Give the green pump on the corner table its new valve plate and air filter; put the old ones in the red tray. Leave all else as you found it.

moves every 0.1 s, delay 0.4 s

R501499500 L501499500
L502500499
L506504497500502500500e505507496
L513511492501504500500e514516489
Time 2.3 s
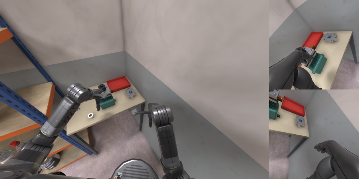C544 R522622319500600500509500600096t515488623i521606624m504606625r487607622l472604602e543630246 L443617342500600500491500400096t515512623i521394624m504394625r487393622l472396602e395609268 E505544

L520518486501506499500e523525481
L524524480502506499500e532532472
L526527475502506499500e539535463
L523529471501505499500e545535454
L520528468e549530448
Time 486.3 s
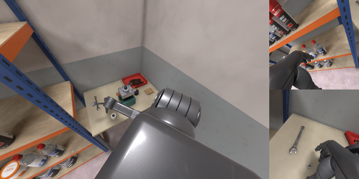C547 R437666352477597494476500597069t515490623i515604624m506544574r490540566l479539560e527628301 L400641231500600500580500441096t515512623i521394624m504394625r487393622l472396602e469630170 E442547

R499501500501500497500t500507502i500494502
R499502500502499494500t500512502i500487502
R498504500503499490500t500515501i499483498
R498506500503498488500t500512497i500488495
R498506500503498487500t500509493i500491489
R499506499503498488500t500510486i501490485
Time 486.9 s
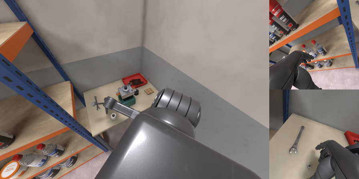C547 R437666352480598495475500597064t515493624i516599625m506544574r490540566l479539560e526628301 L400641231500600500580500441096t515512623i521394624m504394625r487393622l472396602e469630170 E442547

R499507499502499492500t501510485i501489488
R500509499501500496500t501511488i501490493
R500506500t501512494i501490498
R500503500t501510498i501494499
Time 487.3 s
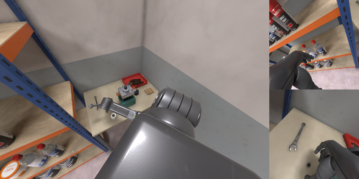C547 R438669353494600498473500596042t515507620i515584618m506544574r490540566l479539560e521627303 L400641231500600500580500441096t515512623i521394624m504394625r487393622l472396602e470630170 E442547

Rt500503500i500495500
Ri500497500
R499499500t500499500
Rt500503500
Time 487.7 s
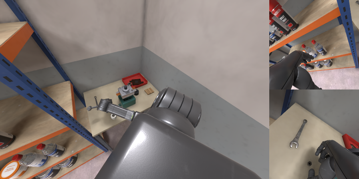C547 R438671352500600500473500596019t517523606i517569608m506544574r490540566l479539560e520628303 L400641231500600500580500441096t515512623i521394624m504394625r487393622l472396602e469630170 E442547

Rt501504500
Rt500501499i500497499
Rt500501500i500499500
Rt500501499i500498499
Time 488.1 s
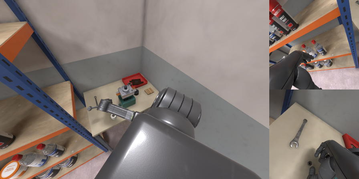C547 R438672352500600500473500596018t517523607i517567608m506544574r490540566l479539560e520628303 L400641231500600500580500441096t515512623i521394624m504394625r487393622l472396602e469630170 E442547

Rt500504499i500497499m501500498r500500498l500500498
Rt500501500i500501500m501500500r499500500l501500500
Rm500500501r500500501
Rl500500501
hold
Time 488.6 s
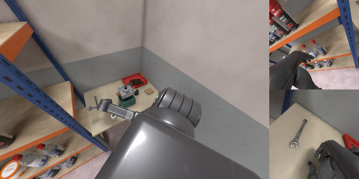C547 R438671352500600500473500596012t517527606i518565607m506544573r490540565l479539559e520628303 L400641231500600500580500441096t515512623i521394624m504394625r487393622l472396602e469630170 E442547

hold
hold
hold
R500500501
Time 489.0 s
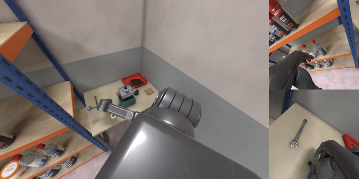C547 R438671352500600500473500596013t517527606i517567608m506544574r490540566l478539560e520628303 L400641231500600500580500441096t515512623i521394624m504394625r487393622l472396602e469630170 E442547

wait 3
R499506499500503500500
R499512499501506499500i500499500
R499514499501506499500
R499510500
R500506499
hold
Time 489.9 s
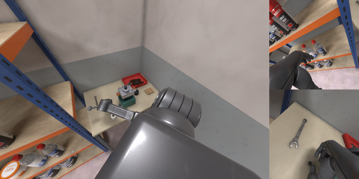C547 R438675352500600500478500597013t517527606i517566608m506544574r490540566l478539560e518628302 L400641230500600500580500441096t515512623i521394624m504394625r487393622l472396602e469630170 E442547

hold
hold
hold
R500500501
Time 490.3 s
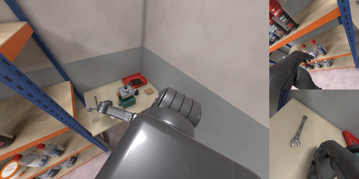C547 R438677352500600501479500598013t517527606i518566608m506544574r490540566l478539560e517628301 L400641231500600500580500441096t515512623i521394624m504394625r487393622l472396602e469630170 E442547

R500501501t501503500i500497500
Rt501505500i501495500
R499500500
Rt500503500i500495500
Ri500495500
Rt500501500i500495500
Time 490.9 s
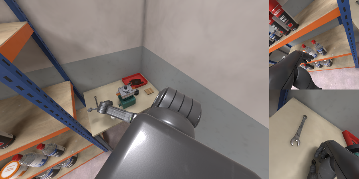C547 R438677352500600501479500598009t517530606i518564608m506544574r490540566l478539560e518628301 L400641231500600500580500441096t515512623i521394624m504394625r487393622l472396602e470630170 E442547

Rt500502500i501495500
Rt500499500i500499500
R500501500t500502498i500498498m500500499r500500498l500500499
Rt500503498i500497498m500500497r500500497l501500497
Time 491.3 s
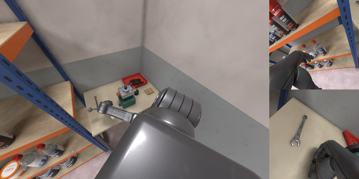C547 R438677352500600501479500598003t518533606i518558608m506543574r490540566l478539560e517628301 L400641231500600500580500441096t515512623i521394624m504394625r487393622l472396602e470630170 E442547

R500502500t501504498i501496498
Rm500500497r500500497l501501497
Rt500503499m500500497r500500497l501500498
Rm500500497l500500498
